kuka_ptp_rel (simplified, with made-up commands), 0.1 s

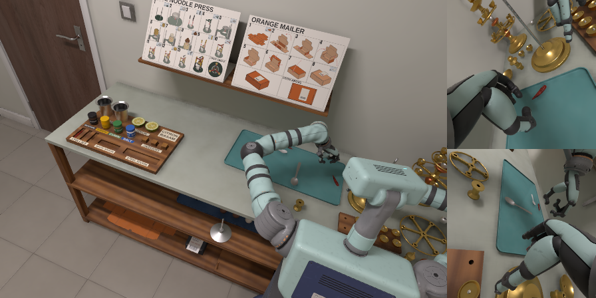R joints 112 68 -83 124 100 -57 45, 481 -57 122, -1 -1 -100, 55 83 -1, 59, tips 13 -10 103, 13 85 105, 5 37 63. L joints 92 58 -55 93 116 -77 14, 601 93 137, 0 0 -100, -47 88 0, 11, tips 15 -23 90, 15 -56 91, 5 -37 62. Torso joints 123. Base. Camera -426 258 1056, 68 22 -70, 39 -92 9

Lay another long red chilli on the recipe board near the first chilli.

R: PTP_REL {A1 0.03, A2 -0.01, A3 0.00, A4 0.02, A5 -0.01, A6 -0.02, A7 0.05}
R: GRIP(58.7)
L: GRIP(11.3)
SET_base({forward 1.0, left -12.0, turn_left -0.01})
